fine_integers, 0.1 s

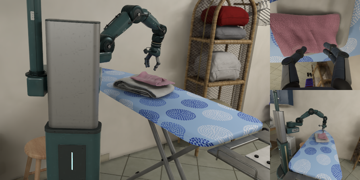R 445 -382 1050, 12 11 -99, 73 67 16, 42, tips 0 -29 123, 10 28 123, -10 27 124. Camera -1167 -163 1385, 95 -8 -29, -6 -100 6
44538,-38166,104962,12344,28134,2302,4185,0,-2859,12252,967,2781,12324,-967,2750,12369

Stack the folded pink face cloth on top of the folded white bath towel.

43205,-40545,103795,12426,27582,3350,4187,0,-2843,12245,967,2770,12295,-967,2759,12362
